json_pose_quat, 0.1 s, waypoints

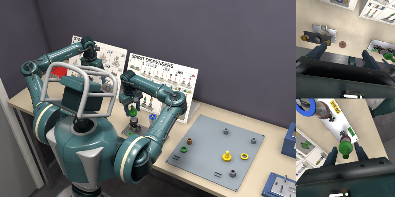R 424 71 1025, 0 0 -100, -92 39 0, 53. L 467 333 1121, 0 0 -100, 0 -100 0, 110. Base. Camera -631 -781 2175, 64 45 -62, 53 -85 -7
{"right": {"position": [0.424, 0.071, 1.025], "rotation": [0.002, 0.554, -0.832, 0.000], "gripper": 0.053}, "left": {"position": [0.467, 0.333, 1.121], "rotation": [0.000, 1.000, 0.001, 0.000], "gripper": 0.110}, "base": [0.000, 0.000, 0.000]}

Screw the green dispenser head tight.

{"right": {"rotation": [0.002, 0.555, -0.832, 0.000], "gripper": 0.037}, "left": {"position": [0.466, 0.333, 1.121]}, "base": [0.000, 0.001, 0.001]}
